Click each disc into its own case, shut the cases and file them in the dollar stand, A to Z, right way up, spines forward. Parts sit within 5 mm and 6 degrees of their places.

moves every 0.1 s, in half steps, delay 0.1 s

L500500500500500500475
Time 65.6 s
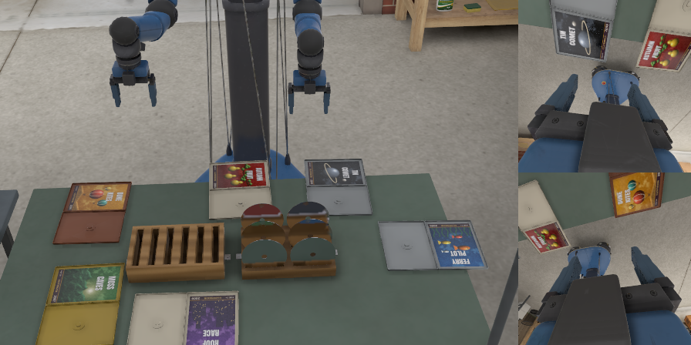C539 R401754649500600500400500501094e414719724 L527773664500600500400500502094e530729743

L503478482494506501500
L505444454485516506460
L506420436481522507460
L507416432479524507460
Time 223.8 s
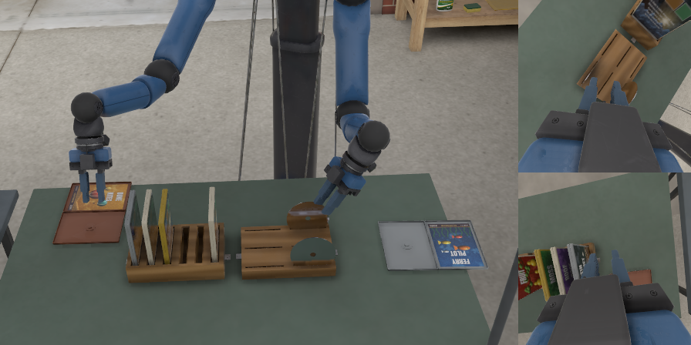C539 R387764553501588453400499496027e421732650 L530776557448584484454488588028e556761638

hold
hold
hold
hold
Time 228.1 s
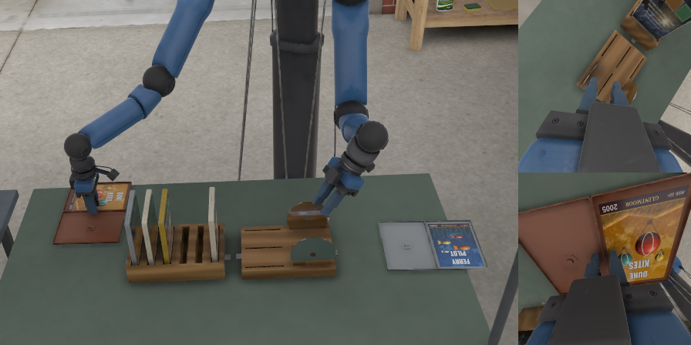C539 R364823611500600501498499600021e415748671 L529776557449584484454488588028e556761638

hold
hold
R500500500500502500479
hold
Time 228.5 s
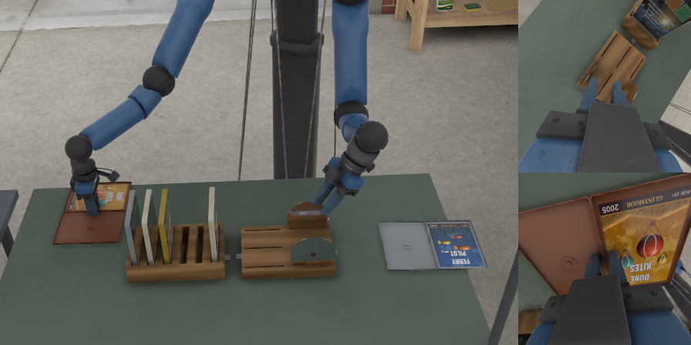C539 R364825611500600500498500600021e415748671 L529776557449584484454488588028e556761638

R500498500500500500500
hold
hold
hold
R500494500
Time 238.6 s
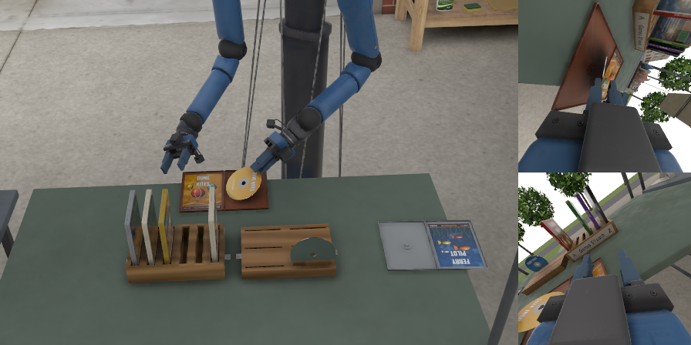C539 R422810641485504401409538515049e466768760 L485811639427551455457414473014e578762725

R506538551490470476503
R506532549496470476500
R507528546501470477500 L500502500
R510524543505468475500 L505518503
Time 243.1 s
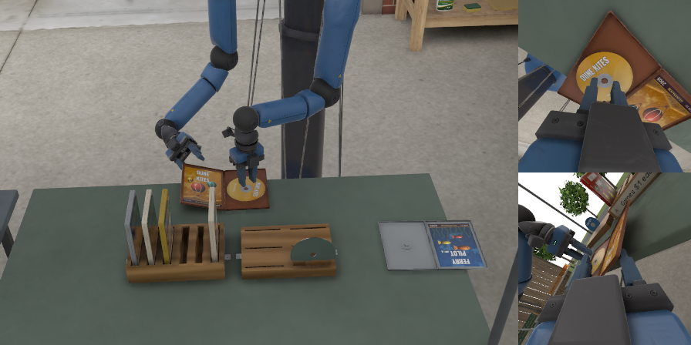C539 R439813652549501413434566463052e461770749 L481815633497600499415497448027e543769686

R556440505480500534500 L583430498489500512500
R563450500479500532500 L587436495489500510500
R566458497479500532500 L581442496490500509500
R563462494479498532500 L550464498494500506500
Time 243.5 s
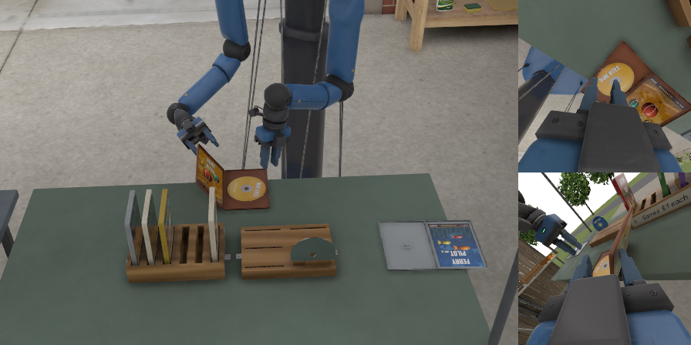C539 R452799653549501413420540455052e470768760 L499799633487599490416484448027e554770695

R558466491480498534500 L517486501
R556480492480500534500
R559494493479500532500
R565512498481500532500
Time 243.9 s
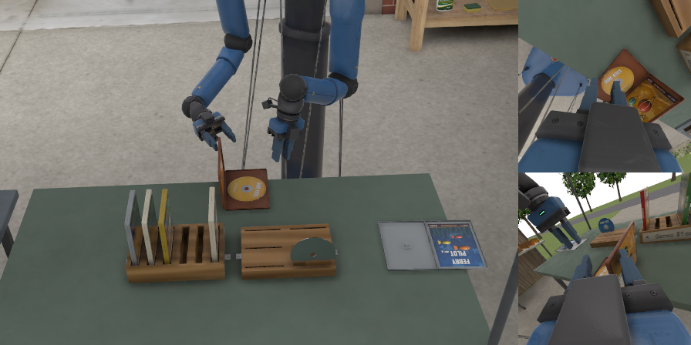C539 R465792651550500413414511451052e471766769 L505794633484598488416480449027e556770699

R570526502482500533500
R567540505482500533500
R558546504481500532500
R549550503481500532500
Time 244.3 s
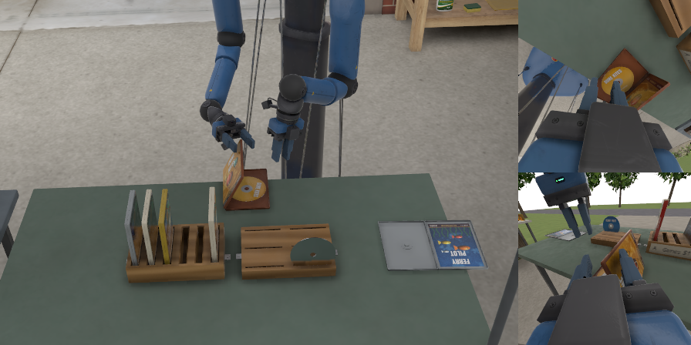C539 R480797651550500413415482451052e464765774 L505794633485598488416481449027e556770699

R541554503481500532500
R533554504482500533500
R527550504482500533500
R530532513482500533500
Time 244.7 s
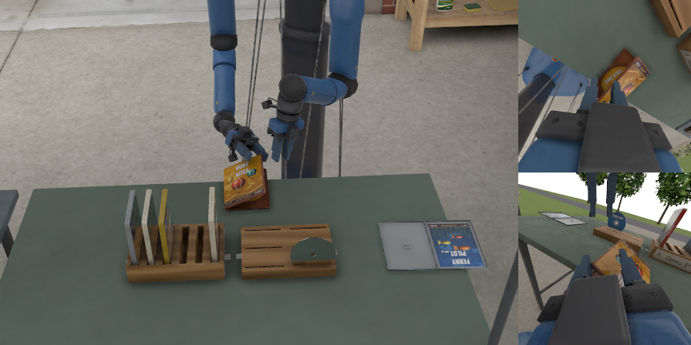C539 R489809652549499413422456456052e458767770 L505794632485598488416481449027e556770699

R531510524482500533500
R514504531482500533500
R494506533480498534500
R482508535482498533500
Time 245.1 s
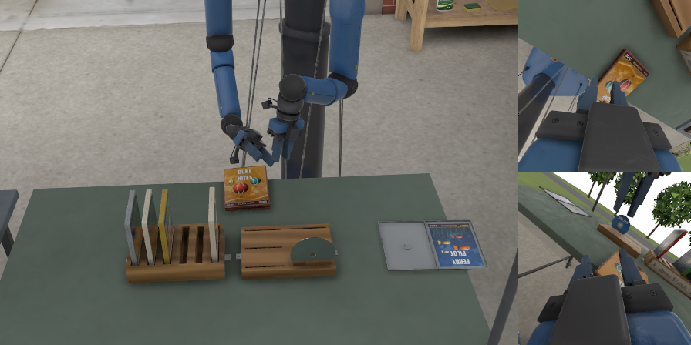C539 R494813656549500413436432464052e455766771 L505794632485598488416481449027e556770699

R481510532482500533497
R477514518481500532500
R470516506481500532495
R466516499481500532500
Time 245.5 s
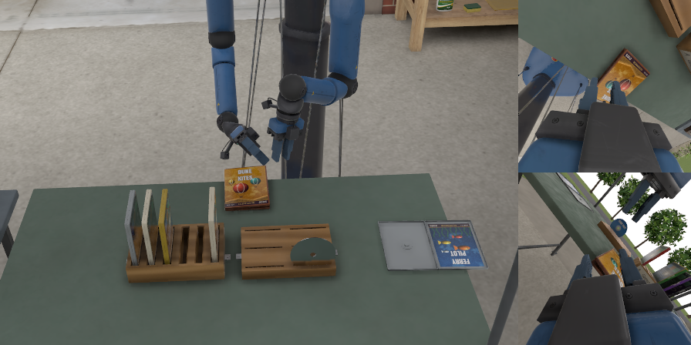C539 R490816663550500413456414475049e457765775 L505794633485598488416481449027e556770699

R465518497482500533500
R468520498482500533500
R468520498481500532495
R466518499481500532500
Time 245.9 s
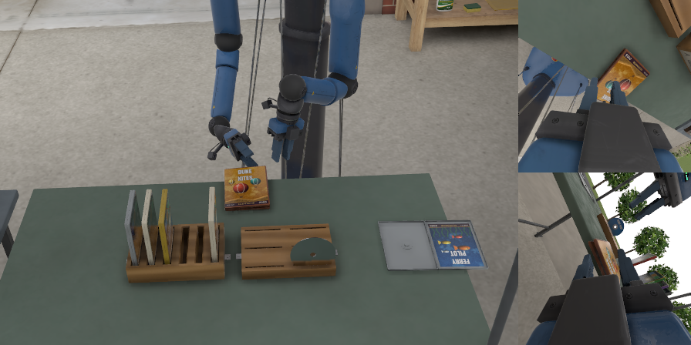C539 R482820662550500413479403488047e463766771 L505794632485598488416481449027e556770699

R468516498483500531500
R480510498489500518500
hold
hold
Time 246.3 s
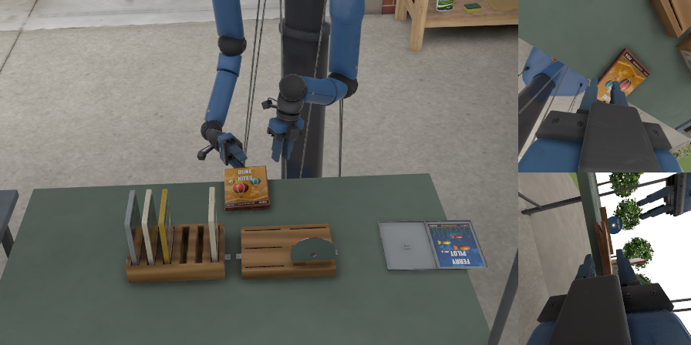C539 R476823662550499414499400501042e466767766 L505794632485598488416481449027e556770699

hold
R508500485
R516500472
R520500466501498502500
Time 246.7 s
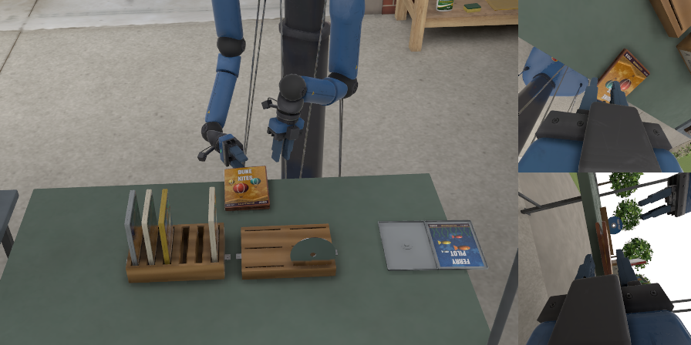C539 R477823660550499414499400501042e465768765 L505794633485598488416481449027e556770699

R519500468
R510500480
hold
hold
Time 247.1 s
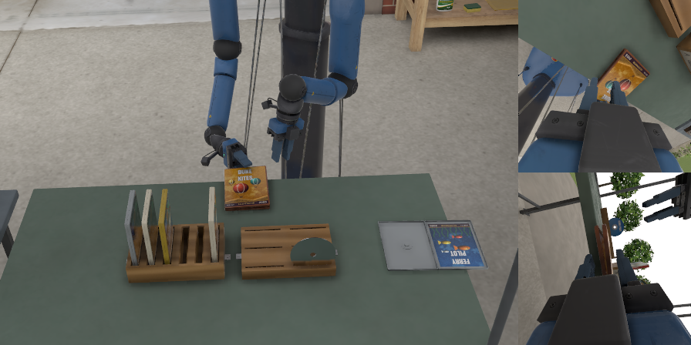C539 R480824654551500414500400500042e462768762 L505794632485598488416481449027e556770699

R500498500500500500460
R500498500500500500460
R500500500500500500460
hold
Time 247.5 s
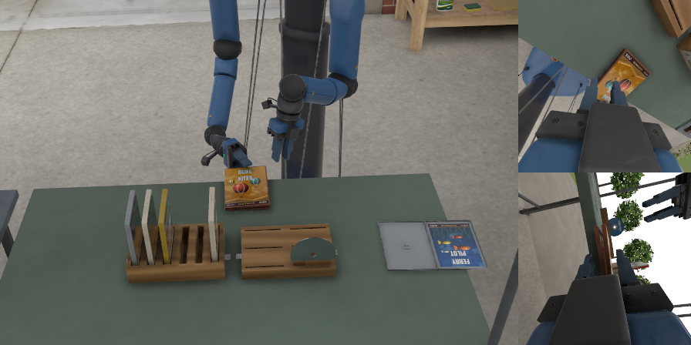C539 R480823654551500414500400500042e462768762 L505794633485598488416481449027e556770699

hold
R500498500500500500469
hold
hold
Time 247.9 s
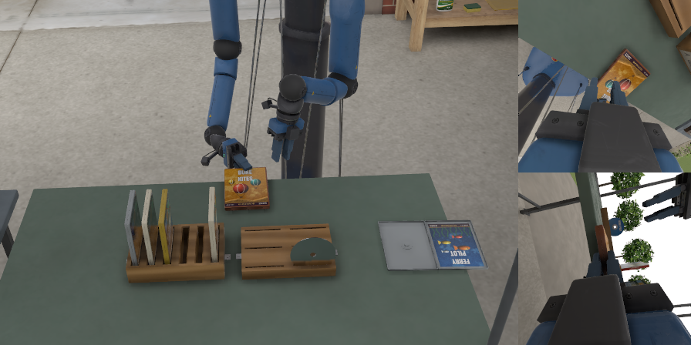C539 R480823654551500414500400500013e462768762 L505794633485598488416481449027e556770699

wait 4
R499474496503506495500
R497450491507512489500
R492442482510518486500
R487446473513524481500
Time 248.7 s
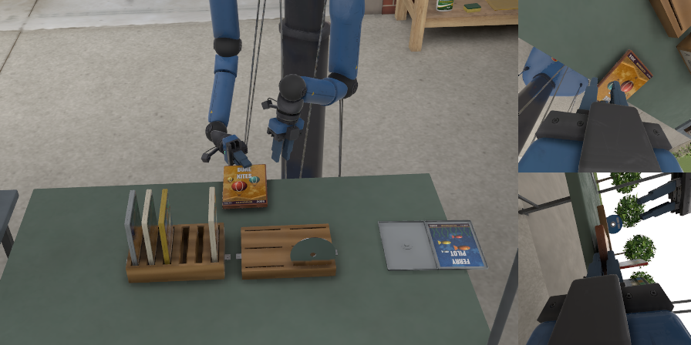C539 R480818653547501412496400497013e462767767 L505794632485598488416481449027e556770699

R485450467514526479500
R484452463516526478500
R481454462516526478500
R481456462517524480500
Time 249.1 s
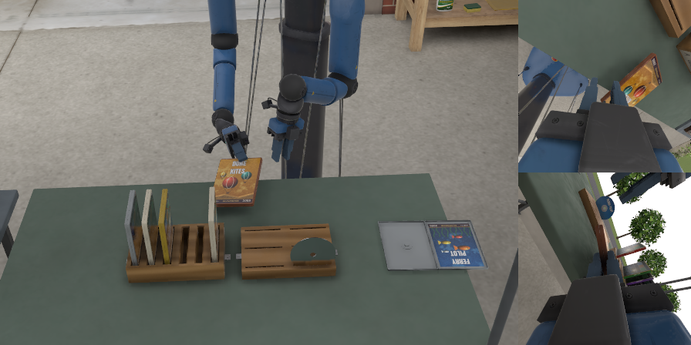C539 R477807646530506405480403487013e458766773 L505794633485598488416481449027e556770699

R483460468515522482500
R484462470513520483500
R484464470513520483500
R482462466515522480500
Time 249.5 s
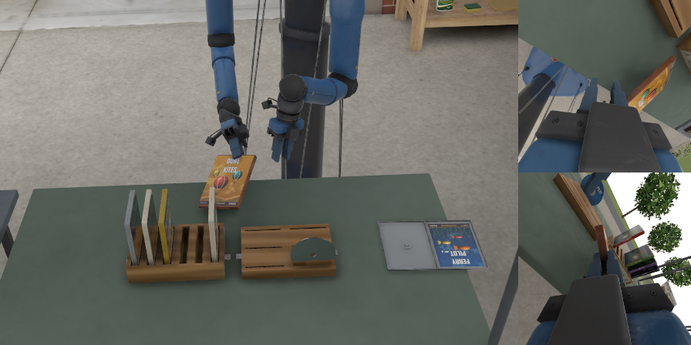C539 R473799639515515402463409481013e456766772 L505794633485598488416481449027e556770699

R482460466518522479500
R483460468518524479500
R483460468518524479500
R481460468518524479500
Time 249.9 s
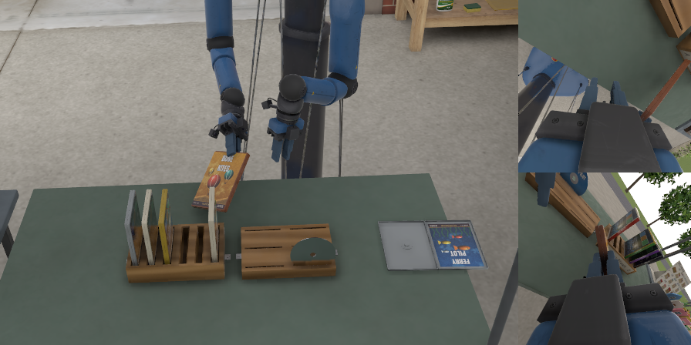C539 R470790632501527404446419477013e455767767 L505794632485598488416481449027e556770699

R480462471518522479500
R478462471520522477500
R475464470520522477500
R475464470520520479500
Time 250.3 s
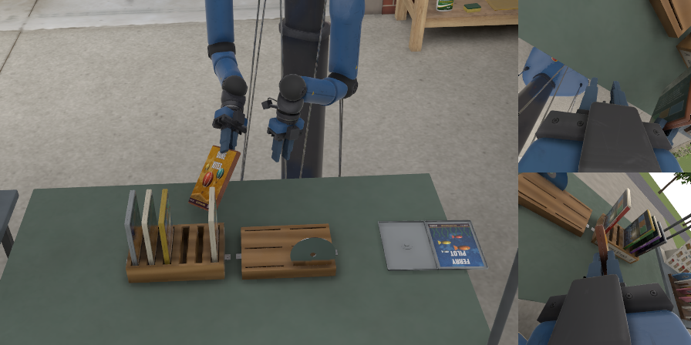C539 R466782625491542410429434477013e457769756 L505794633485598488416481449027e556770699

R475464468522518478500
R472464467522518476500
R470466468522518476500
R470468468522518478500
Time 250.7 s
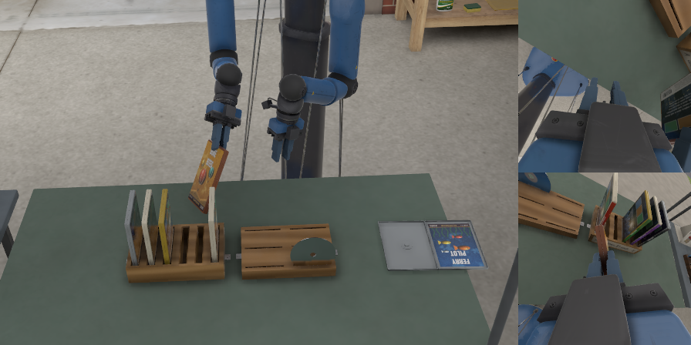C539 R460774618487558420415451478013e459770739 L505794633485598488416481449027e556770699

R470468466522518478500
R471468463522518476500
R473468463523516474500
R475468462523514475500
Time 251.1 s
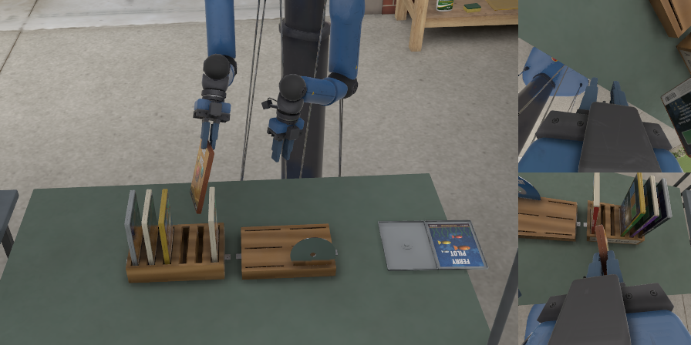C539 R453767610489573433406471484013e459765718 L505794632485598488416481449027e556770699

R476470459522516476500
R479472456522516476500
R486476446518512479500
R493484427512508485500
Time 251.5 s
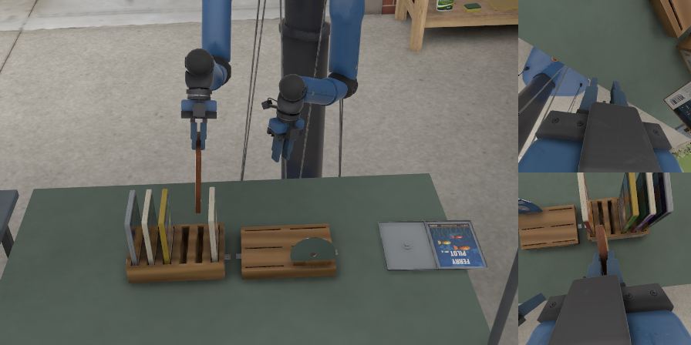C539 R448761601497585447401492492013e455756698 L505794632485598488416481449027e556770699

R500492411506504492500
R503496400501502497500
R505498395
R507498393
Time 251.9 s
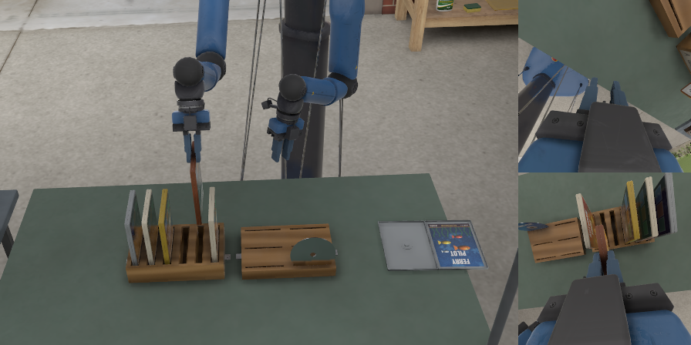C539 R447759582502589454400500496013e453742681 L505794632485598488416481449027e556770699

R505498401
R503498421
R504498448
R503498476
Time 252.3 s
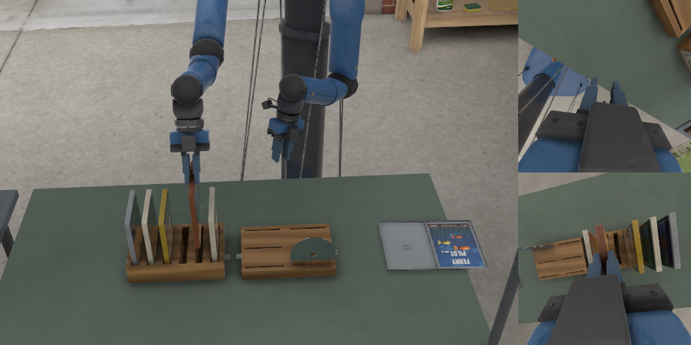C539 R448759561502589454400500496013e453723667 L505794632485598488416481449027e556770699

hold
hold
hold
R501512502
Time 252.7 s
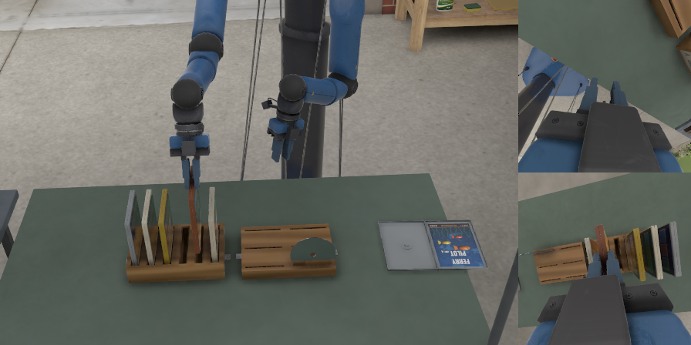C539 R449759558502588453400500496013e453719665 L505794633485598488416481449027e556770699

R501524504
R501528504
R501528504
R501538504
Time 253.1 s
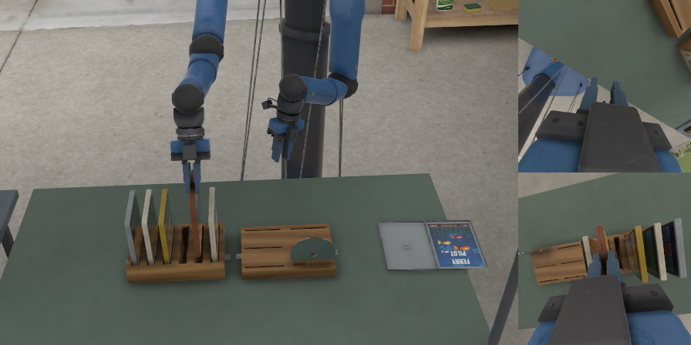C539 R449763559502588453400500496013e453721666 L505794632485598488416481449027e556770699

R501552502
R500558500
R500554500
R501532502
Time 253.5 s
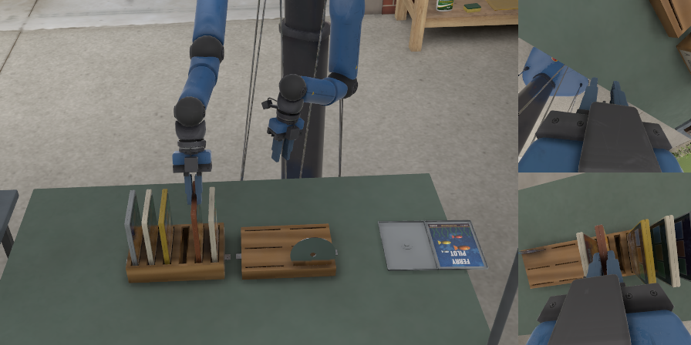C539 R449774559502588453400500496013e453722667 L505794632485598488416481449027e556770699

hold
R499500503
hold
hold
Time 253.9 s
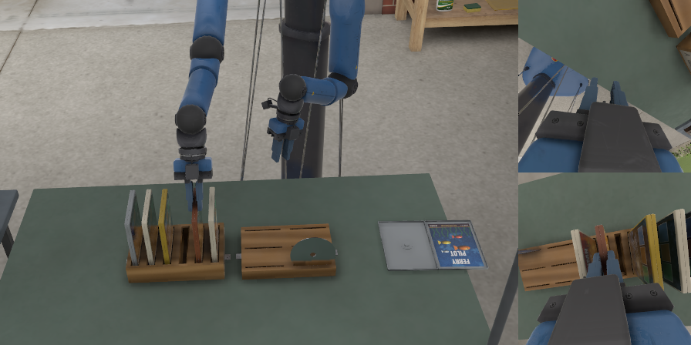C539 R449778559502588453400500496013e453723667 L505794632485598488416481449027e556770699

R500500500
R500500500500500500514 L520504485501502497500
L554514459501506496500
L575518441501510496500
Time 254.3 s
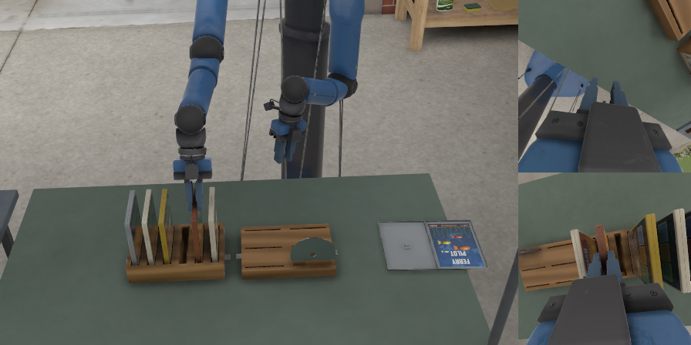C539 R449778559502588453400500496013e453723667 L508795630486598488416482450027e556770699

L583518439501512496500
L585520438502512493500
L587518440502510493500
L588516442500510494497
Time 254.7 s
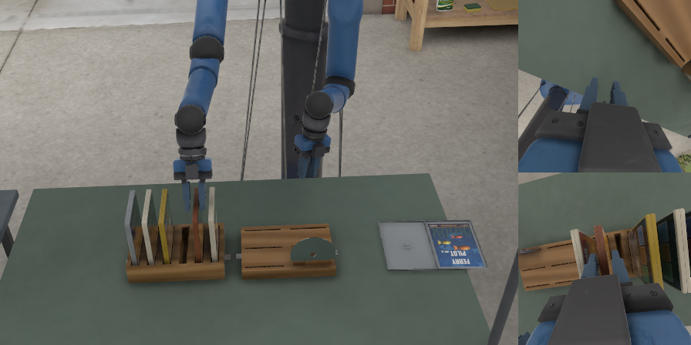C539 R449778559502588453400500496027e453723667 L526799616488599491411485457027e554770695

L588514441500512494500
L591514443502512493500
L591512443503512495500
R500488506 L591512445501512496500
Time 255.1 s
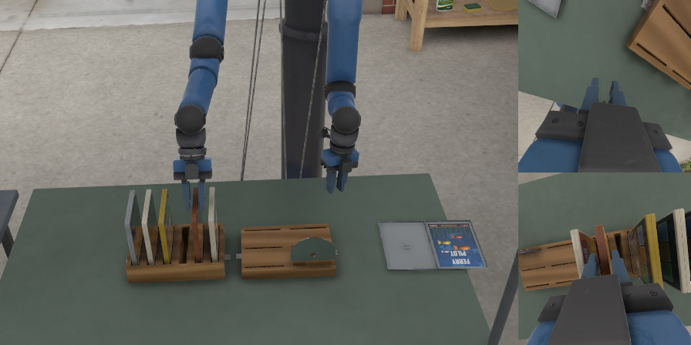C539 R449778559502588453400500496027e453723667 L546803604491599493407489464024e553769685

R499468517 L591510445500512494500
R499450521 L592510447502512493500
R499440517 L593508448503514495500
R501450510 L593510450501514496500
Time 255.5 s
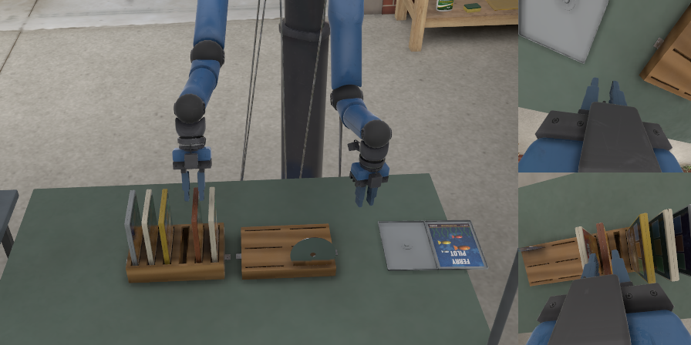C539 R449770563502588453400500496027e453727669 L566805592494600496404493473024e557767673

R501474504 L594510448501512496500
L595512450503514495500
L594512452503514495500
L593518455500514494500
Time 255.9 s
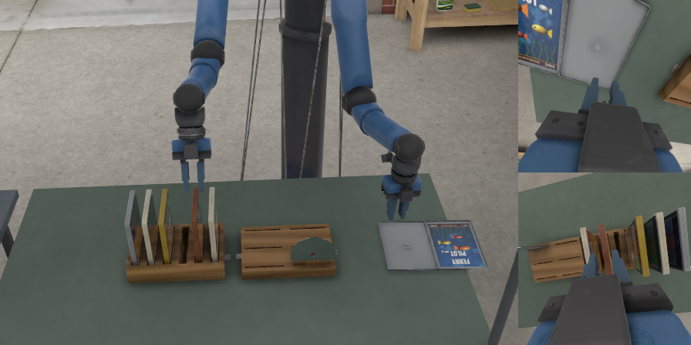C539 R449765563502588453400500496027e453728670 L587808581496600498401496483024e565762660

L593524455500516494500
L582534462503518495500
L562544471503516495500
L539538483501512496500
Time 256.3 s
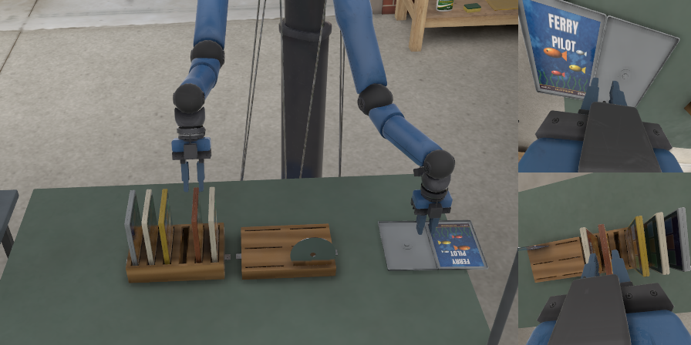C539 R449765563502588453400500496027e453728670 L606815572499600500400499495024e574753647

L515518493499506498500
hold
hold
hold
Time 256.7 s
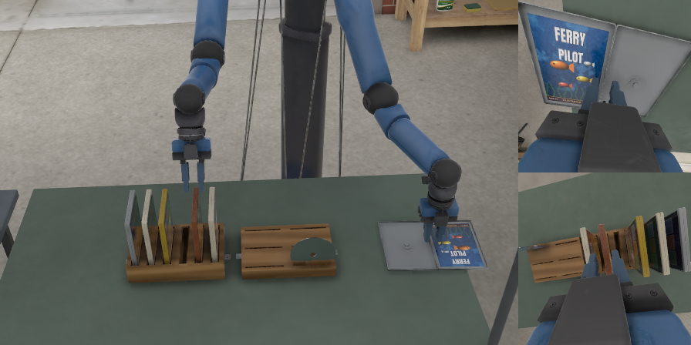C539 R449765563502588453400500496027e453728670 L609818571500600500400500499024e577750643

hold
R500500500 L500512500
L500522500
L500526500
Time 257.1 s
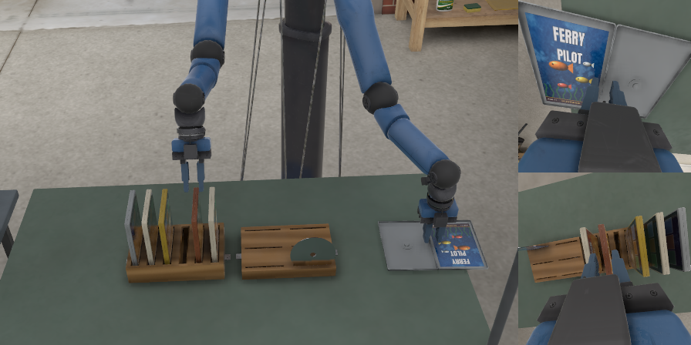C539 R449765563502588453400500496027e453728670 L609820571500600500400500499024e577750643

L500524500498500501500
L501514502
L501504502
hold
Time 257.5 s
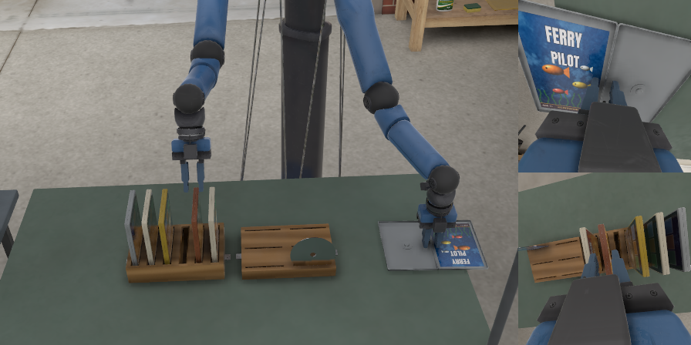C539 R449765563502588453400500496027e453728670 L609824571500600500400500499024e577749643

L500498500500500500476
hold
hold
L500500500
hold
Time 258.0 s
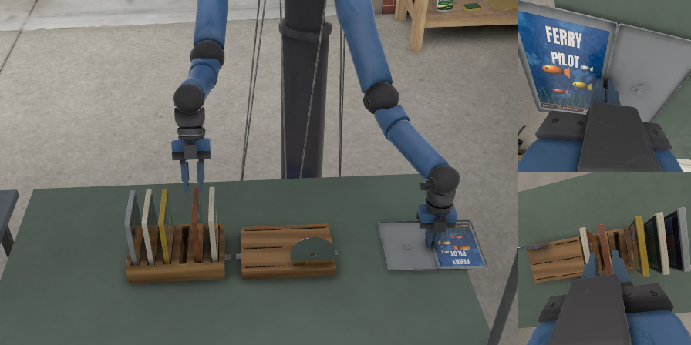C539 R449766563502588453400500496027e453728670 L609824571500600500400500499005e577749643

hold
R501500502498502501500 L498496501500502500500
R503502509485510501500 L496476501500506500500
R507502521475518502500 L491454503500514500500
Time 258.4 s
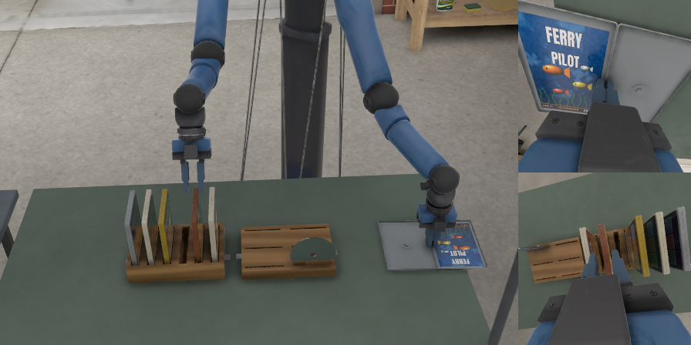C539 R449765563501587451400500498027e453728670 L609824571500600500400500501005e577749643

R509502533469522502500 L478452509500524500500
R508500537466522501500 L463462516500532500500
R507504542466522501500 L453472518500538500500
R506506544466522501504 L446480520500538500500
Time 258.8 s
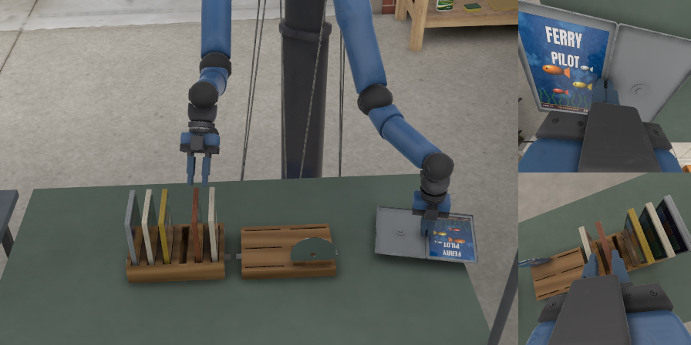C539 R450766571491574433401500514027e457745684 L603814573500600499402500521005e574753647

R506510549466522501500 L440486524500538500500
R503514554466520501507 L437488527503538501500
R500522559466518499500 L435490528503536501500
R496530564466518499503 L432492531500536500500
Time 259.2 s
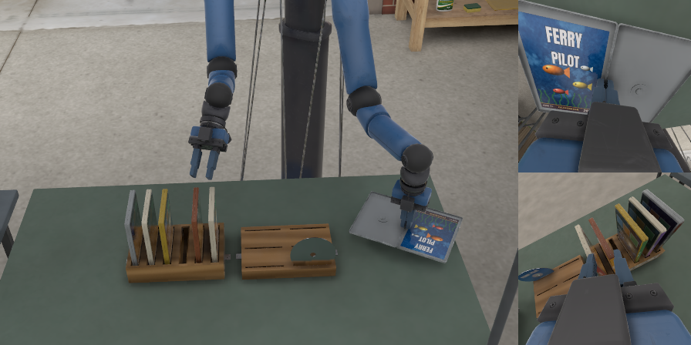C539 R451769582479555419404506529034e460759703 L590811578500600500412500548005e567758654

R488542571465516497500 L430494531500538500500
R481550578465512495503 L428496532501538502500
R472554581467506494500 L427496535501538502500
R464556583468500494504 L427496535500538500500
